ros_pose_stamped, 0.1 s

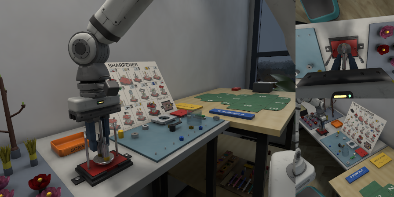R 520 204 61, 0 0 -100, 18 98 0, 23. Camera 184 458 245, 57 -80 -19, -82 -58 -5
pose: {position: {x: 0.5201, y: 0.2037, z: 0.0613}, orientation: {x: 0.088, y: 0.996, z: 0.000, w: 0.002}}
gripper: {position: 0.0227}

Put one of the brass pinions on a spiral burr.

pose: {position: {x: 0.5203, y: 0.2038, z: 0.0750}, orientation: {x: 0.088, y: 0.996, z: 0.000, w: 0.002}}
gripper: {position: 0.0287}
